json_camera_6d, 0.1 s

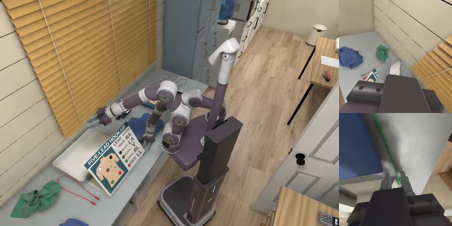R -176 270 1774, -19 88 44, 89 35 -30, 28. L -442 58 1268, -88 45 14, -29 -76 58, 28. Base. Camera 2253, 4 -71 -70
{"right": {"position": [-0.176, 0.270, 1.774], "rotation": [0.416, -0.333, 0.846, 0.888, 0.348, -0.300], "gripper": 0.028}, "left": {"position": [-0.442, 0.058, 1.268], "rotation": [-0.369, -0.473, -0.800, -0.288, -0.760, 0.582], "gripper": 0.028}, "base": [0.000, 0.000, 0.000]}

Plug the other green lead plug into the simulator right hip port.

{"right": {"position": [-0.176, 0.273, 1.779], "rotation": [0.416, -0.333, 0.846, 0.888, 0.350, -0.298], "gripper": 0.028}, "left": {"position": [-0.442, 0.058, 1.268], "rotation": [-0.368, -0.473, -0.800, -0.288, -0.761, 0.582], "gripper": 0.028}, "base": [0.000, 0.000, 0.000]}
